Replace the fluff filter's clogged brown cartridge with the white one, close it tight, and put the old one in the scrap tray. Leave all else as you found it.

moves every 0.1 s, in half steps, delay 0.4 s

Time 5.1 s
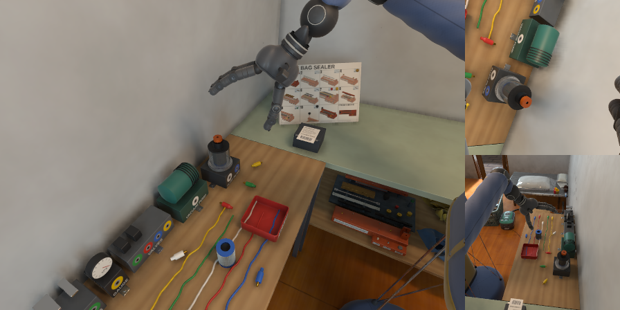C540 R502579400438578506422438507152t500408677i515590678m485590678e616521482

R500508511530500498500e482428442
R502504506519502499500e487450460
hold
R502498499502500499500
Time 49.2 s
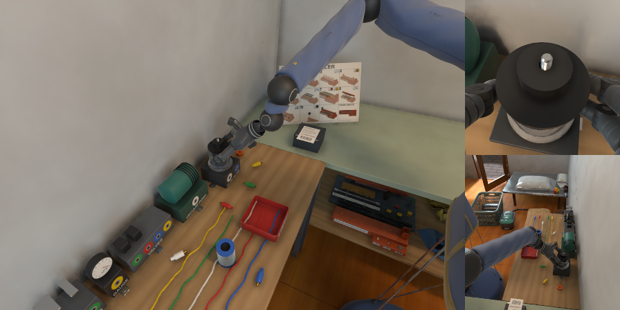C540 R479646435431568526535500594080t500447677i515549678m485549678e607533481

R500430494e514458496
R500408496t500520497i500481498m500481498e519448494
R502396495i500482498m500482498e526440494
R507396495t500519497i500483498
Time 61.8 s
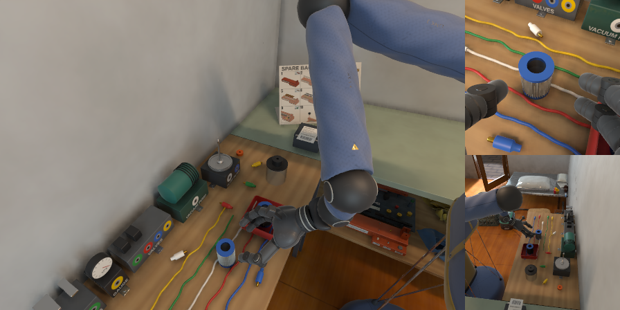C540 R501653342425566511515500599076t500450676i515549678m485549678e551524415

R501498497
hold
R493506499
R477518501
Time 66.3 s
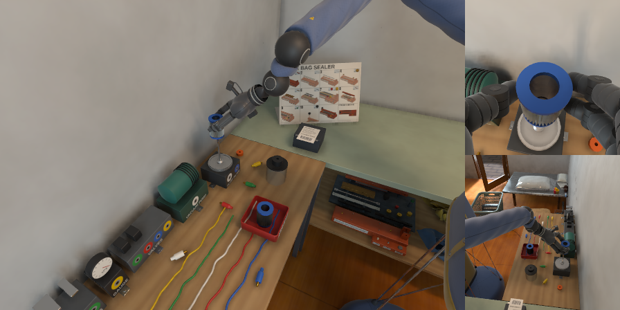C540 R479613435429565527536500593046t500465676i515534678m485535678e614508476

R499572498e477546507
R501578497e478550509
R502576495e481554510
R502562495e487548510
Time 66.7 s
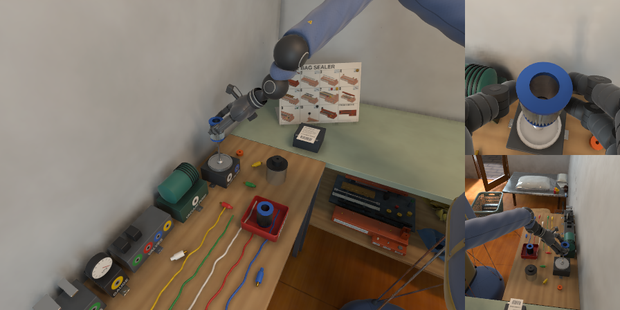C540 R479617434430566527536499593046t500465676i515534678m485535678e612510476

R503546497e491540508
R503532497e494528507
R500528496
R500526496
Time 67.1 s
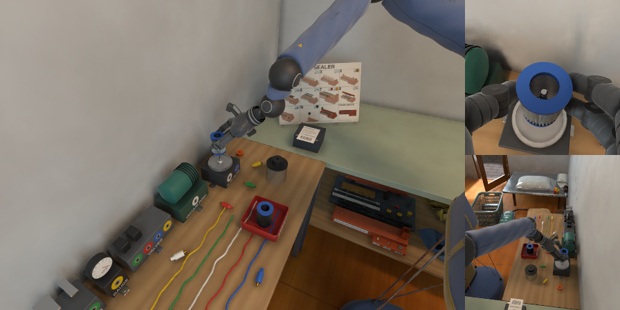C540 R479634435431566528536499593046t500465676i515534678m485535678e607520477

R501522497t500508498i500494499m500492499
R502514499t500503500i500498500m500497500
R501508497t500499500i500501500m500501500
Rt500498500i500502500m500502500
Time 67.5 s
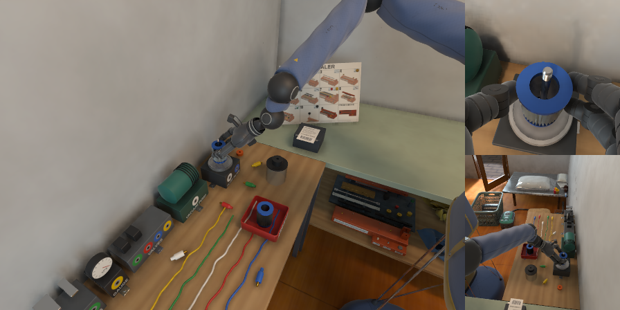C540 R479643434430566528536499593046t500465676i515534678m485535678e604526478

Rt500497500i500503500m500503500
Rt500496500i500504500m500504500
Rt500488500i500512500m500511500
Rm500509500
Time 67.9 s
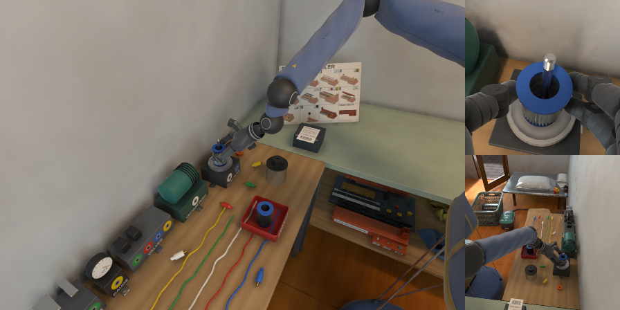C540 R479647434430566528536499593048t500464676i515534678m485536678e604528478

Ri500508500
hold
R505492496t500495500i500505500m500505500
R516478491t500487500i500513500m500513500
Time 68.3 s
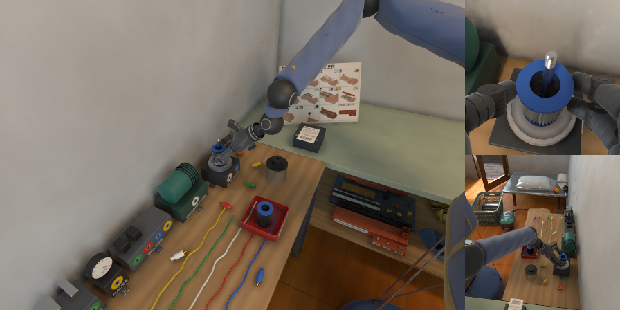C540 R479647434430566528536499593058t500459676i515539678m485541678e604529478

R533462486t500483500i500517500m500517500
R555452481500498500500
R572454480500494500500e556468520
R588476482500490500500e572482531
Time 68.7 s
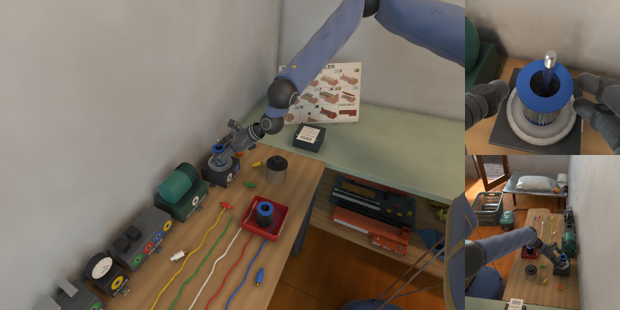C540 R479647434430566528536499593074t500451676i515548678m485548678e604528478

R599498487499488498500
R599516493499486498500
R597524494499484498500
R598528496499484498500e615550551
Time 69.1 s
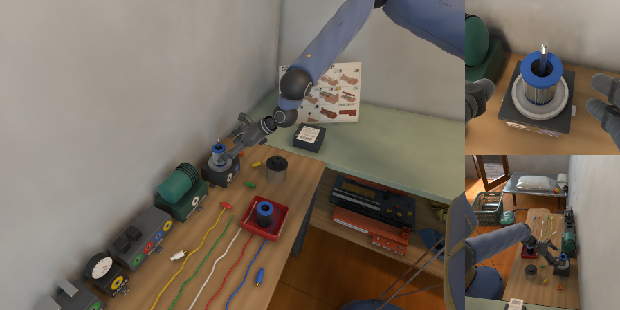C540 R490638431430566526534499594106t500435676i515564678m485564678e612522481

R598526496497484499500e627554548
R597526494497484499500e633560543
R597526494500484500500e639564537
R595526494500484500500e647568529
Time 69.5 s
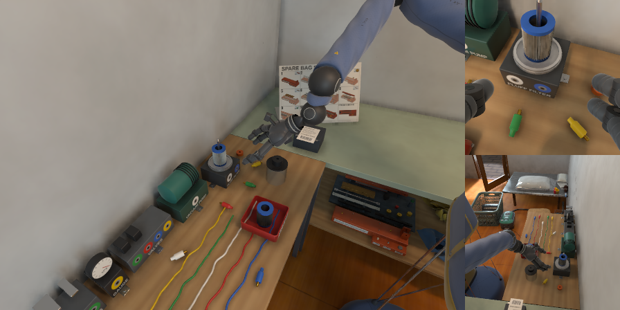C540 R512641430428567519524499597107t500434676i515564678m485564678e632525490

R589524495497484499500
R572518496497488499500e628566511
R548510495498492501500e597560504
R523506497500496500500e555534501
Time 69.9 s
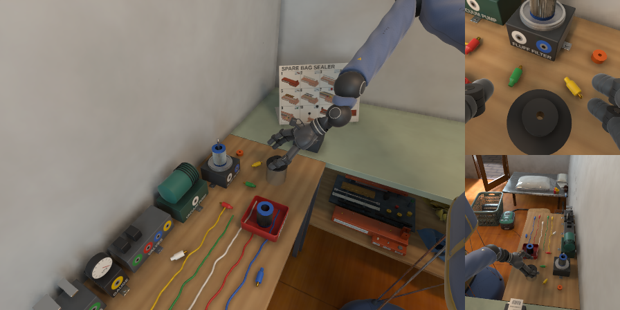C540 R533647429427567510513499599108t500434676i515564678m485564678e658537499

Re526516500
hold
hold
hold
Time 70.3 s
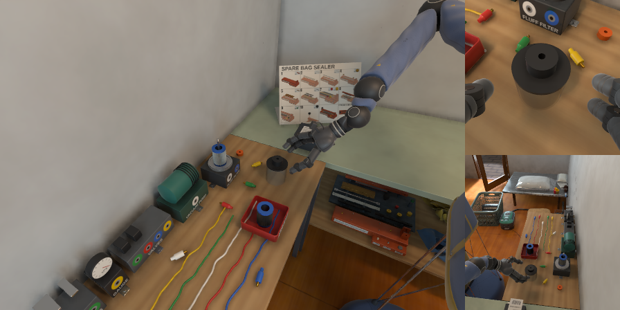C540 R549652428426567503504500600108t500434676i515564678m485564678e682549502

R484514498e494530502
R462530498e476546504
R450542499e454536504
R445544499t500508500i500496500m500496500e447530503
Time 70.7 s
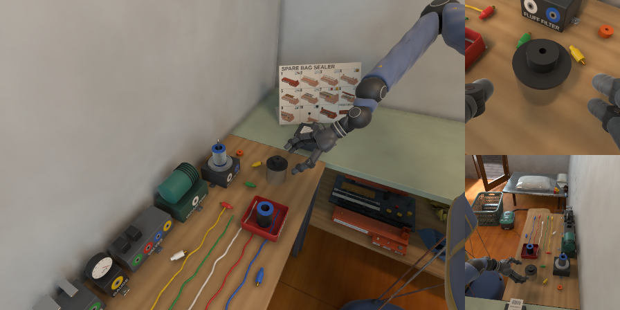C540 R549652428426568502503500600108t500434676i515564678m485564678e684551502

R458536498i500495500m500495500e460526502
R473522498t500511500i500491500m500491500
R488510497t500509500i500488500m500488500
R495502498t500506500i500488500m500488500
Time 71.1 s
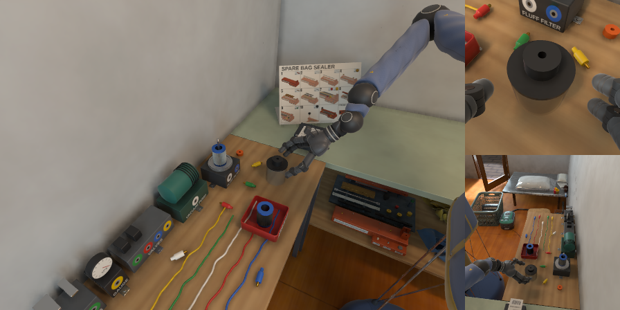C540 R543658429427568502503500600108t500434676i515564678m485564678e677557503

R497500497t500499500i500490500m500490500
Rt500496500i500499500m500499500
Rt500504500i500497500m500497500
Rt500514499i500491499m500491499
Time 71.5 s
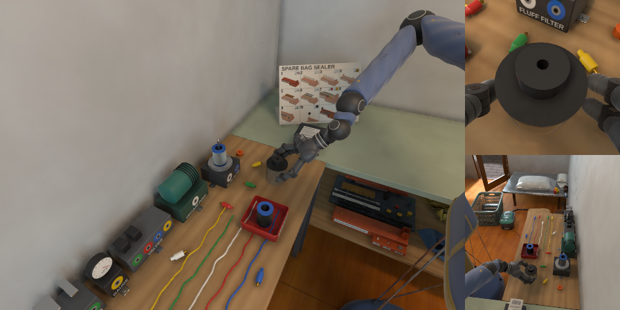C540 R536665429427568502503500600088t500445676i515556678m485556678e670560503

Rt500522498i500483498m500483498
R501488497t500521497i500482497m500481497
R499466498t500521497i500482497
R493440499i500483498
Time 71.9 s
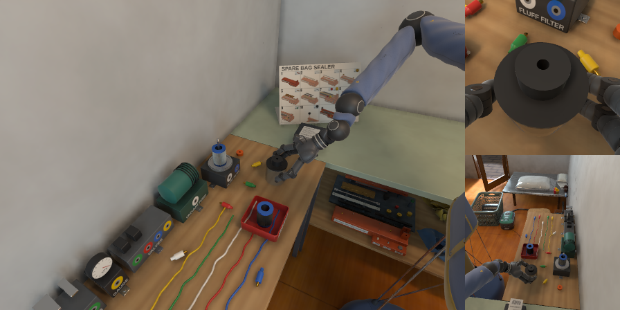C540 R536665429426568502503500600082t500444676i515549678m485549678e669561503

R478416500500504500500t500520497m500483498e483440496
R461408501499510498500i500484498e455420491
R442408501501516497500e424414484
R428412504502518499500e410418477
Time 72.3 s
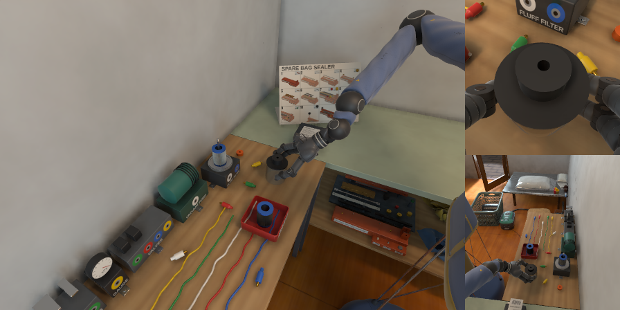C540 R536662429426568502503500600076t500448676i515546678m485547678e669559503

R422414505502520499500e407412470
R424414504502520499500e409414465
R425416503502520499500t500519498m500484498e414420460
R422420505502520499500e419426458
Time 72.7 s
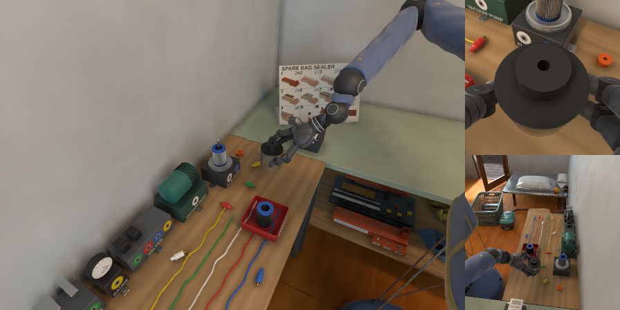C540 R528644430427568507509501600076t500448676i515546678m485547678e660544501

R415430505502518499500e420440455
R407440507503514501500e423456457
R403456506503510501500e431474464
R409472506500506500500e437492470
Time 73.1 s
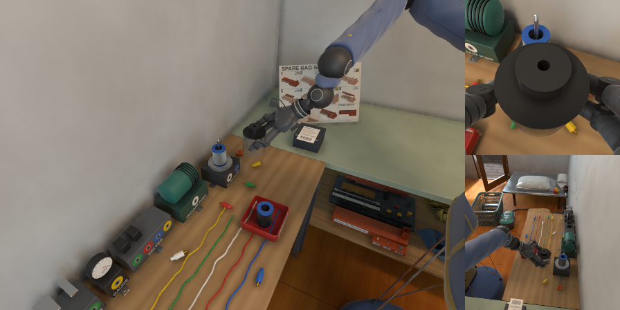C540 R511626432428568517524501597076t500448676i515546678m485547678e640525493

R426484505500504500500e452502479
R451492503
R478496500
hold
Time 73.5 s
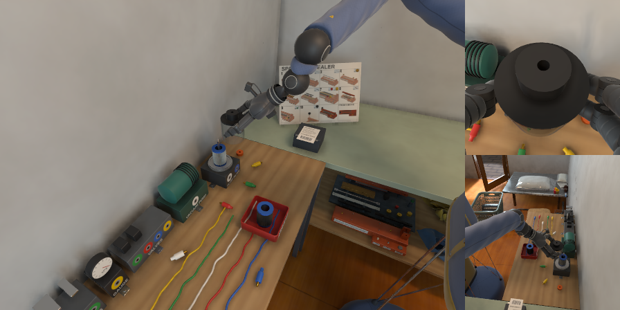C540 R491614434431568525533500594076t500448676i515546678m485547678e623514483

R500496496
hold
R498506496
R501526497
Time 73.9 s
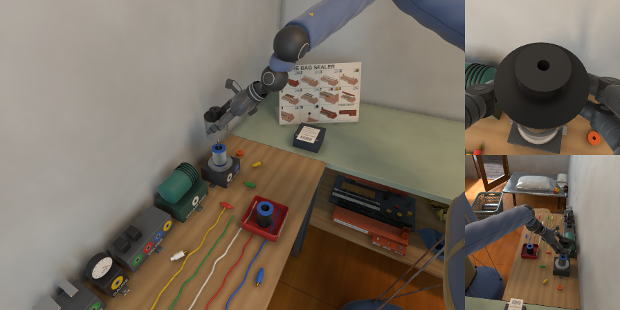C540 R480613435432568526535500594076t500448676i515546678m485547678e616514479

R501548497
R501566497
R501576497e484548509
R501568497
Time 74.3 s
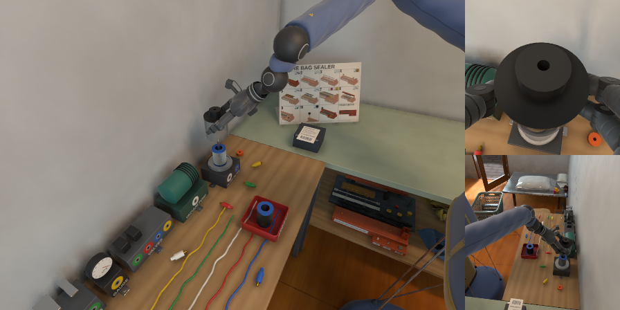C540 R479613435431568526535500594076t500448676i515546678m485547678e615515479

R502550495
R505532496
R503520497
R501516497
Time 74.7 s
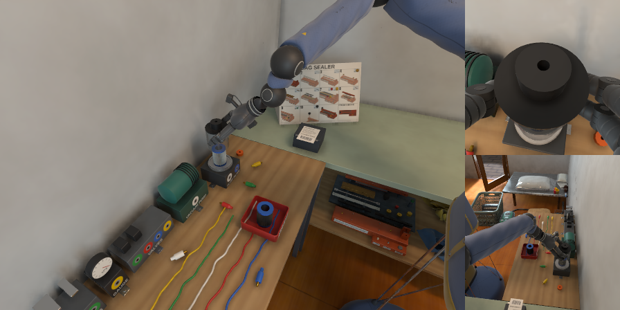C540 R479627435431568526535500594076t500448676i515546678m485547678e612523481

R500514496
hold
R501498497
R501496497
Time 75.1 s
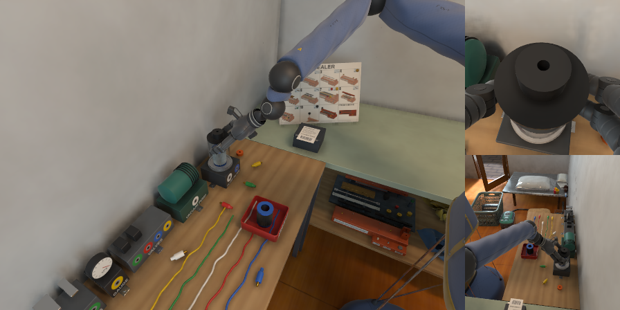C540 R480636435431568526535500594076t500448676i515546678m485547678e610529482

hold
R501504497
R501520497
R501530497
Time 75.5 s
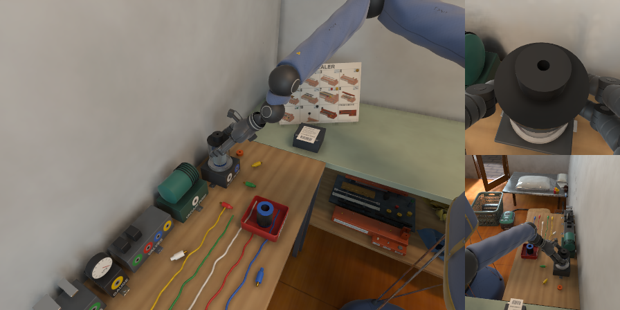C540 R480639435431568526535500594076t500448676i515546678m485547678e610530482

R503532497
R500518496
R502506495
hold
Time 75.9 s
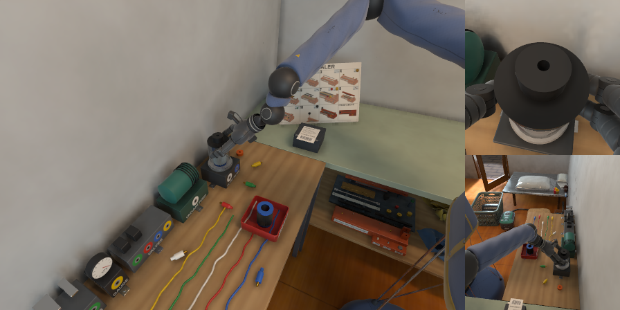C540 R480641435431568526535500594076t500448676i515546678m485547678e609532482

R504498498
R502498499
R499498498
R498500496t500512499i500491499m500490499
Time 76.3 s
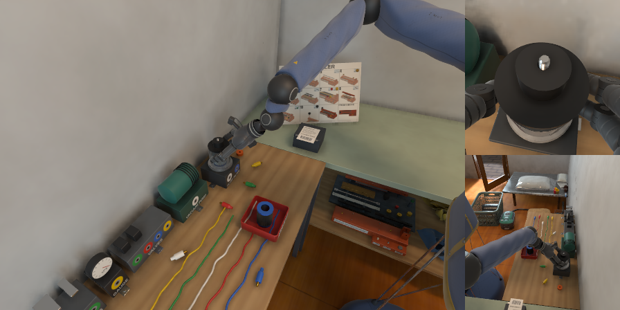C540 R480646435431568526535500594076t500448677i515546678m485547678e608535482

R500502496t500502500i500498500m500498500
R501502497t500499500i500501500m500501500
Rt500498500i500503500m500503500
R501500497t500497500i500504500m500504500
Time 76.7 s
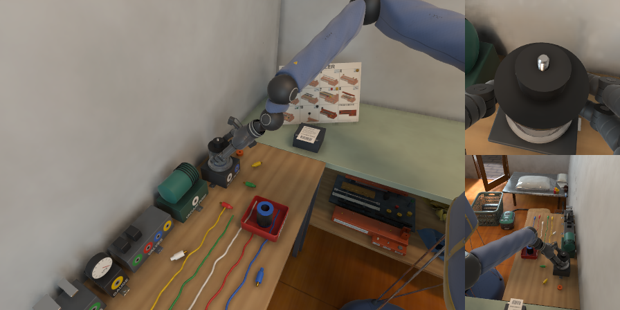C540 R479646435431568526535500594076t500448677i515546678m485547678e608535483

Rt500494500i500509500m500508500
Rt500487500i500514500m500514500
Rt500492500
Rm500507500
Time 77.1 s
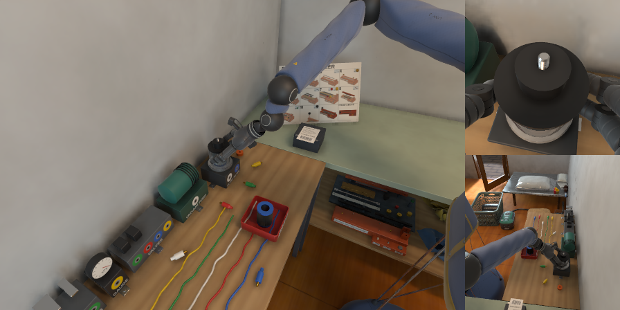C540 R479646435431568526535500594080t500446677i515548678m485549678e608536483

hold
hold
R510486493e507490501
R525470487
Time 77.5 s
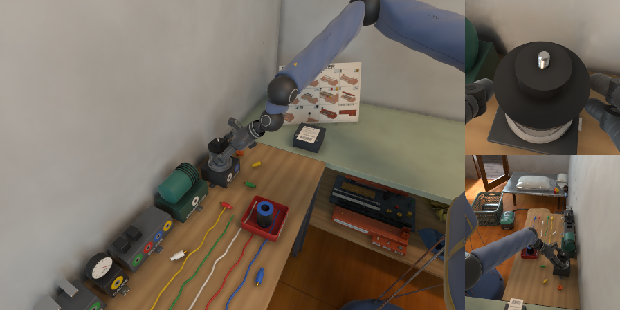C540 R479647435431568526535500594103t500435677i515561678m485562678e608536483

R541454485499498498500
R557446487500496494500t500503500i500499500m500499500
R562456498498494486500t500513500i500490500m500491500
R559472510496490476500t500515500i500488500m500488500
R551490522496486469500t500510500i500488500m500488500
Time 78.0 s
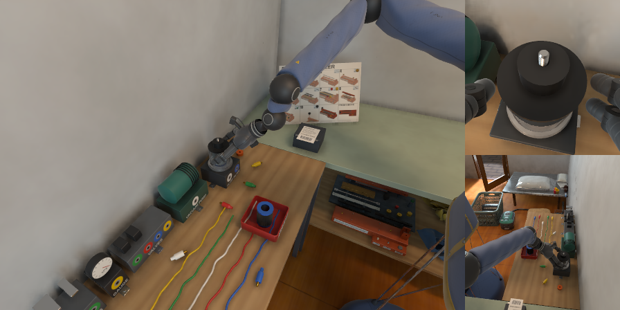C540 R482644434431568526535500594104t500436677i515563678m485563678e610533483

R545502529494486466500i500488500m500488500e536476509
R538510534496484465500t500501500i500488500m500488500e524482505
R529516538496484465500t500507500i500488500m500488500e509490501
R519526544494484466500t500511500i500489500m500488500e495500498
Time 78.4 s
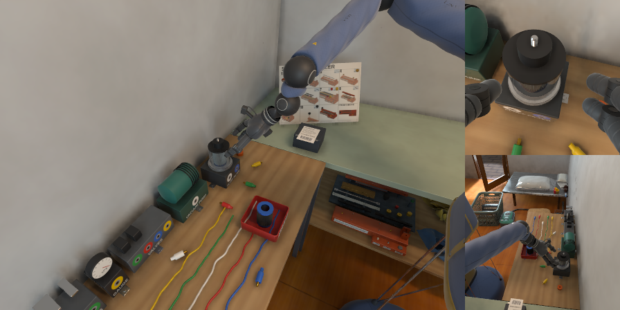C540 R495636434437575521530498595087t500446677i515555678m485556678e620525485

R508532551494484466500t500512500i500495500m500495500
R496542556495486467500t500506500i500495500m500495500
R486550560497486467500t500505499i500495499m500495499
R479554563497484467500t500504500i500498500m500498500
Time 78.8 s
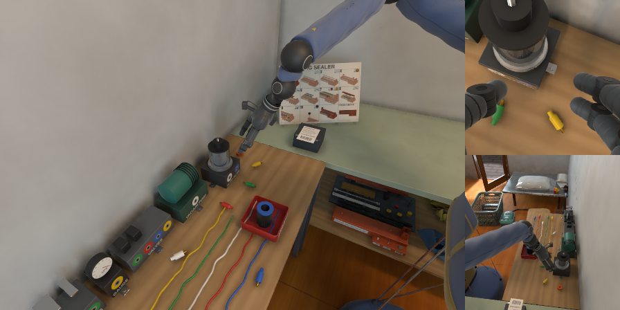C540 R503639441455588512518496598069t500450677i515542678m485542678e625521486

R476556567498484468500t500507499i500496499m500496499
R479550559497488473500t500513497i500492498m500492498
R483538542498492479500t500500501i500501500m500501500
R489522526501494487500t500496501i500503501
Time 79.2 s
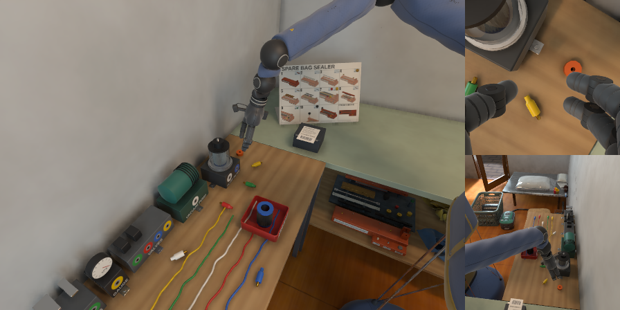C540 R504648454477597504506497600051t500461677i515535678m485535678e617523484

hold
Rt500497500
hold
hold
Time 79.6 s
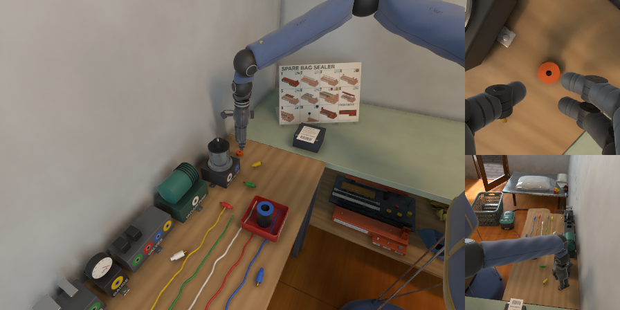C540 R499660467498600499495501600035t500471675i515529677m485529677e601528477

R498504496500504500500
R498510496500510500500
R497518497500516500500
R497526497501520502500
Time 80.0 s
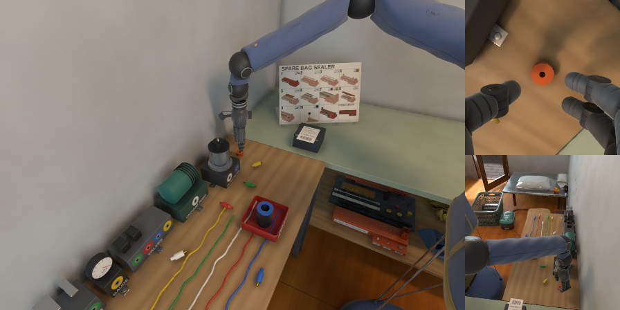C540 R499661468500600500494500600046t500464676i515534678m485534678e599529475

R496534495503516501500
R498534496502510499500i500499500
R498530496500504500500t500501500
R501524497t500506499i500495499m500496499
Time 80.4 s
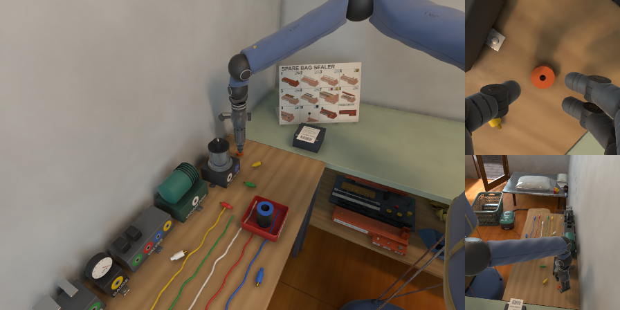C540 R498664468500600499501501600047t500464676i515534678m485534678e598531475

R501516497t500504500i500496500m500497500
R501508497t500511500i500489500m500489500
Rt500511501i500489501m500490501
Rt500511500i500490500m500489500
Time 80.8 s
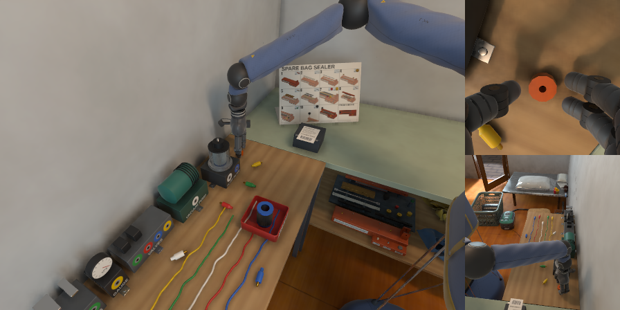C540 R498672468500600500510500600046t500464676i515533678m485534678e596537475

R501504497t500505498i500496499m500496499
Rt500511495i500491496m500493497
Rt500516493i500487495m500489496
Rt500507498i500494499m500495499
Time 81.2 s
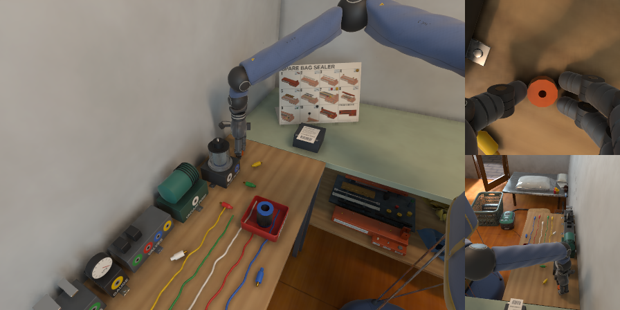C540 R498674468500600500509500600026t500475677i515524678m485524678e596539476

Rt500498501i500501501m500501501
Rt500496501i500503501m500502501
Rt500495501i500504501m500504501
Rt500495501i500506501m500505501
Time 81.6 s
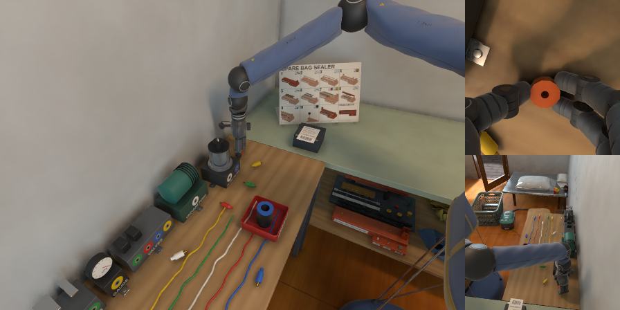C540 R498674468500600500509500600022t500477675i515522677m485522677e596539476

Rt500493501i500508501m500508501
Rt500493501i500508501m500508501
Ri500507501m500508501
Rt500495501i500506501m500507501
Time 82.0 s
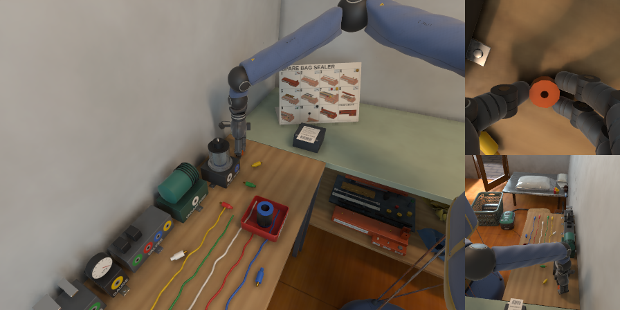C540 R498674468500600500509500600025t500475676i515523678m485522678e596539476

hold
Ri500505501
hold
hold
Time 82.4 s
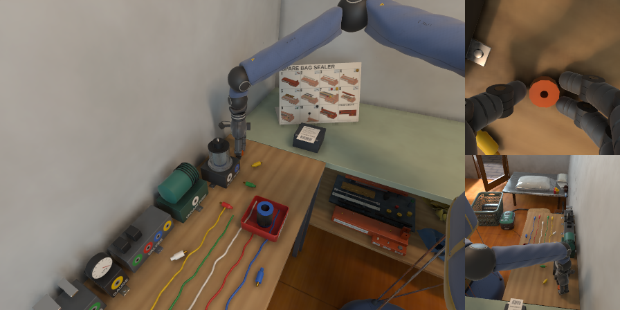C540 R498674468500600500509500600035t500470676i515528678m485528678e596539476

R503510497t500499500i500501500m500501500
R503516497t500505499i500497499m500497499
Rt500511497i500491498m500491498
Rt500518495i500486497m500486497
Rt500518494i500487497m500487497
Rt500514496i500489498m500489498
R502512495i500489498m500489498
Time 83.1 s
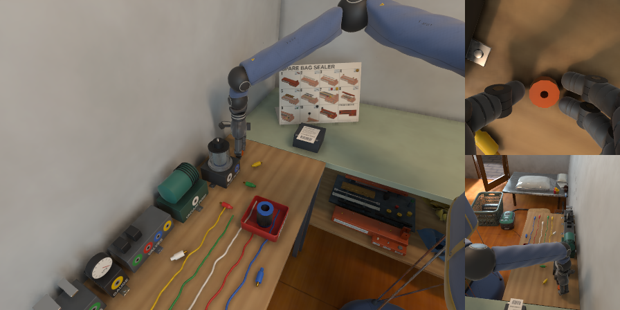C540 R498674468499600500509500600038t500469676i515530677m485530677e596539476

hold
Rt500513495i500489497m500488497
Ri500488497
R502510495
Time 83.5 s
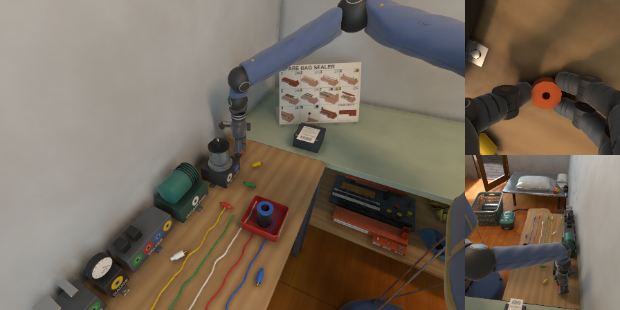C540 R498674468500600500510500600021t500479674i515523676m485523676e596539475

R502490495
R502466495
R500430494e507460495
R498404490
R496396484
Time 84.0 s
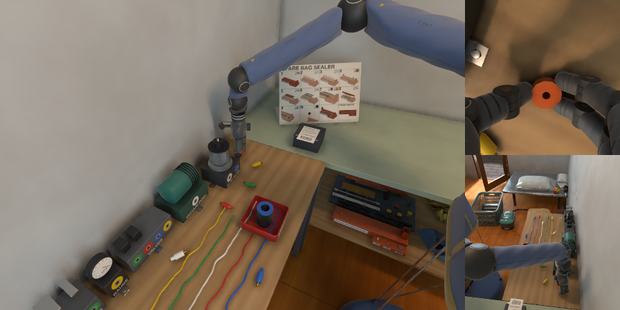C540 R498674468500600501510499600021t500479674i515522676m485523676e595539475

R489398479
R480402469
R477408462
R474410454
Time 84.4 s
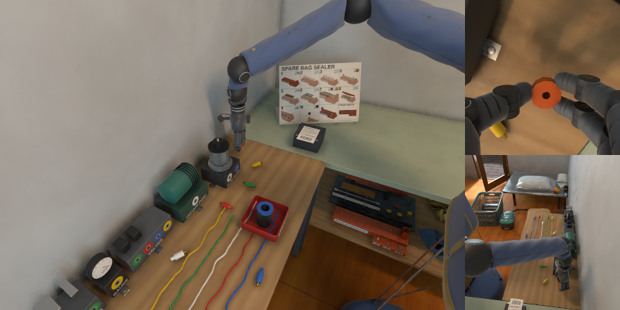C540 R497662467499600500509500600021t500479674i515522677m485523677e598530475

R471412452
R464424439
R460440430
R454462422
